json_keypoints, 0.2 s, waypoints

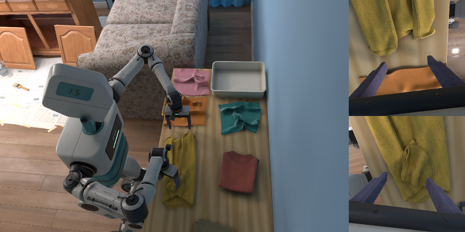R 371 -65 60, 5 -2 -100, 93 -37 6, 97. L 376 290 36, 0 0 -100, -100 -5 0, 102. Base. Camera 656 -701 1493, -18 58 -79, 98 14 -11
{"right": {"points": [364.8, -62.0, 180.3, 316.9, -43.6, 57.0, 425.7, -86.4, 64.0]}, "left": {"points": [375.8, 290.3, 156.1, 315.3, 286.5, 35.9, 437.1, 293.2, 36.3]}, "base": [0.0, 0.0, 0.000]}

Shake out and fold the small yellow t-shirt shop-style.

{"right": {"points": [351.6, -57.7, 179.9, 313.6, -40.8, 54.0, 415.2, -87.6, 67.6]}, "left": {"points": [375.9, 290.7, 155.8, 315.4, 286.9, 35.6, 437.2, 293.5, 36.0]}, "base": [-0.1, 0.0, 0.000]}
